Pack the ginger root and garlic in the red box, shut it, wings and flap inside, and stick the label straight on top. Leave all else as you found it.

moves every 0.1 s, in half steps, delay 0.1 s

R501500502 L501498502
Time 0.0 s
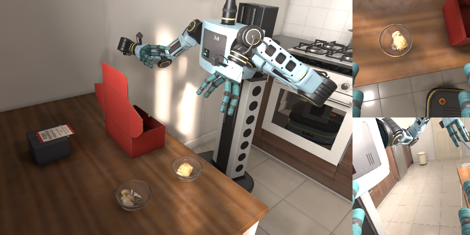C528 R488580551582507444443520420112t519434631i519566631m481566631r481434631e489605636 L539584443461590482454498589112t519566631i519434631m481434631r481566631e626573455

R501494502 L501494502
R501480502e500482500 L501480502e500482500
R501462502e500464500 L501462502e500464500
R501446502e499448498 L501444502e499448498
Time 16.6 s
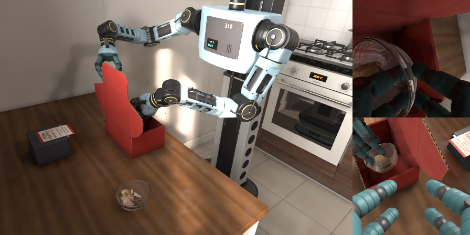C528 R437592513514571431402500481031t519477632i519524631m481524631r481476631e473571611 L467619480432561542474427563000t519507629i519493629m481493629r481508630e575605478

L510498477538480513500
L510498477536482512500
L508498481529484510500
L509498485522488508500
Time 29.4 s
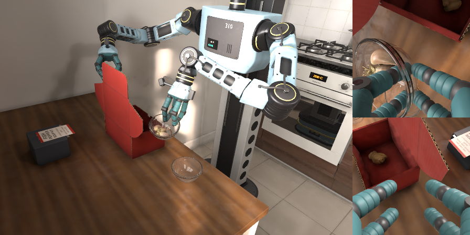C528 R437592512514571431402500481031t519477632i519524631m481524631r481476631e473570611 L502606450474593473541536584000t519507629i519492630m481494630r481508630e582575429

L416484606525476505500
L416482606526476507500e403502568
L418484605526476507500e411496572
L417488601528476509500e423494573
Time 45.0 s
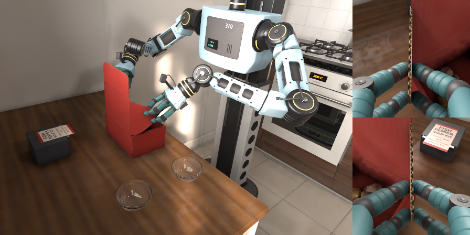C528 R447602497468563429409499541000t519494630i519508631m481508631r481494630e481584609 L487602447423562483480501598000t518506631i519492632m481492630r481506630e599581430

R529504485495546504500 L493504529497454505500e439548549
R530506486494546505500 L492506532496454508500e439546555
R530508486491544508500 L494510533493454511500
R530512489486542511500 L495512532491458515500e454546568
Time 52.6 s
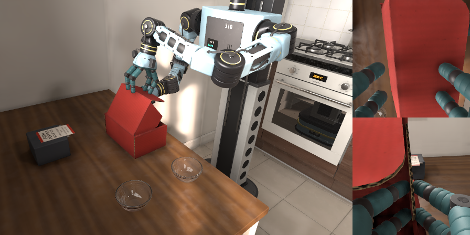C528 R459614497421514441440503580001t518491631i519509631m481510631r481493631e515604605 L473591478479596483575527560059t518538631i519463631m481463631r481538631e546557445

Ri500510500m500508499
Rt500495500i500506500m500505499 Lt500499500
Ri500502500m500501500
R513498507e519500505 Lt500498500i500504500m500504500r500495500
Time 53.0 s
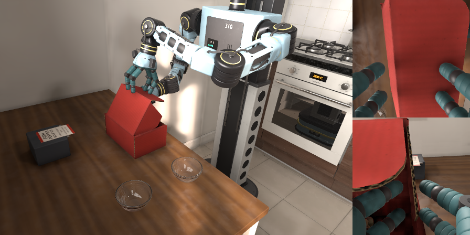C528 R460613497421514441441503580018t518483631i519518631m481518631r481484631e515604605 L473591478479596483575527560060t519539631i519463631m481463631r481538631e546557445

R532494523e552496517 Lt500494499i500510499m500510499r500490499
R549490545e581486537 Lt500493499i500510499m500510499r500489499
R560486567e579472559 Li500505499m500505499r500493499
R533486582e559460570 L503500500t500503500i500493500m500493501r500506501
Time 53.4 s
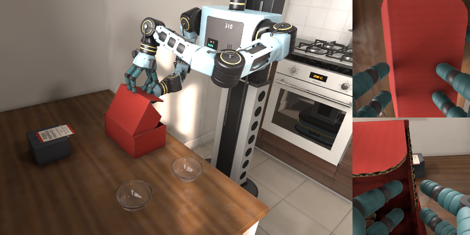C528 R464613500421515441440503580018t518483631i519517631m481517631r481483631e522603608 L473591478479596483575527560048t519534631i519470631m481470630r481532630e546557445

R481490588502500499500e540456568 Lr500509501
R430496572507496492500e506464549 Lt500505501r500510502
R402502541512488483500e448478532 Lr500508501
R397504506514482473500e383478520 Lt500501500
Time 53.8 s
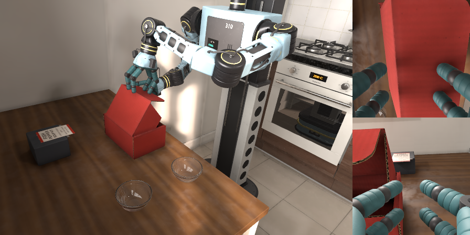C528 R463611514422517440439503580018t518483631i519517631m481517631r481483631e530596619 L474591478479596482575528560056t519536631i519465631m481465631r481536631e546557445

R405504482518478468500e334464514
R416500470521476465500
R433498464522476464500
R443492461522476464500 Lr500501500
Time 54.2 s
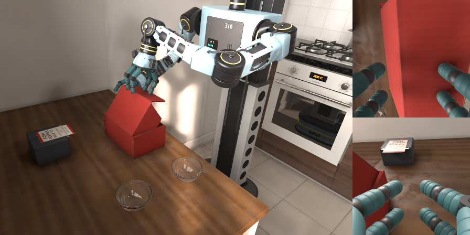C528 R446613513434535433431507572018t518483631i519517631m481517631r481483631e506591622 L473591478479596482575528560058t519537631i519464631m481464631r481540631e546557445

R450490458522478464500
R451490455522476464500 Lr500500499
R452490454522476464500 Lr500499500
R454488452522476464500
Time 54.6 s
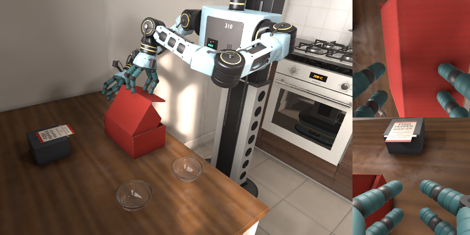C528 R437612505453556432424513563018t518483631i519517631m481517631r481483631e483580616 L473591478479596482575528560058t519537631i519463631m481464631r481539631e546557445

R457488450521476462500
R463490442519476464500 Lr500498500
R473496432519474464500
R488502415519474464500
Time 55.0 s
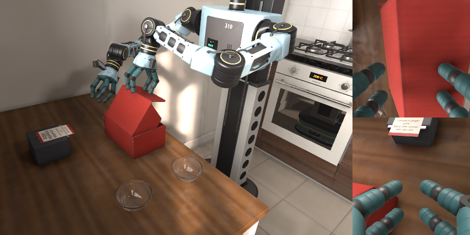C528 R428611497476572435419523555018t518483631i519517631m481517631r481483631e472577602 L474591478479596482575528560058t519537631i519463631m481464631r481539631e546557445

R503508399521476465500 Lr500497500
R516516389519476466500
R524526390519478469500
R534538408515484477500 Lr500497501
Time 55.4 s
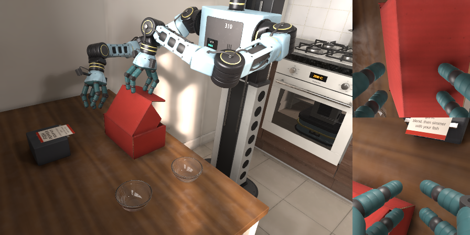C528 R427613480503582443418535545018t518483631i519517631m481517631r481483631e466576577 L473591478479596482575528560058t519537631i519463631m481464631r481539631e546557445

R542550438510490487500
R544550472 L504510502500498503500r500497501
R544540500 L507530505498494504500r500497500
R534522514 L507548505495494507500
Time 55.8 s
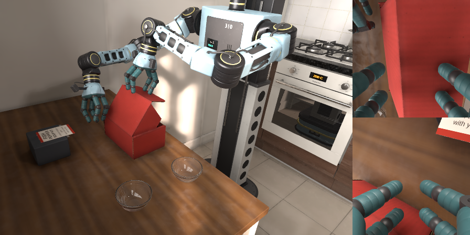C528 R435622468517585450419541541018t518483631i519517631m481517631r481483631e469575560 L474592478478596482574528561058t519537631i519463631m481464631r481537632e547558445

R520510512 L504558502490494510500
Rr500499501 L502558499489498514500
L502558499489498514500
L502550499489500514500r500499500
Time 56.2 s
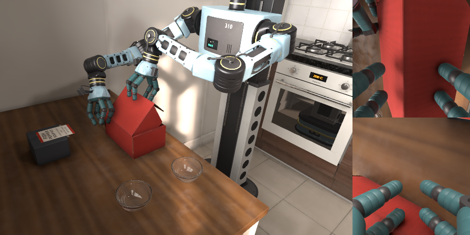C528 R438623469517584449419541541018t518483631i519517631m481517631r481485630e469577562 L474600478475594477571534562058t518537631i519463631m481464631r481536631e548562445

Rr500497501 L503542500490500513500
L504532502490500513500
Rr500496502 L507526505492500512500
L507520505492500512500t500499501r500499500
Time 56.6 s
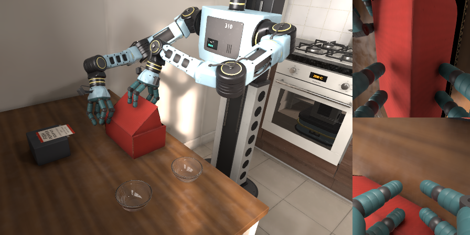C528 R438623469517584449419541541018t518483631i519517631m481517631r481485630e469577562 L474608478468590472568543559058t518538631i519463631m481464631r481537631e550565445

L507518505490500510500
Rr500496501 L508516504490500510500
L507514505492500509500t500499500
L505512503492500509500
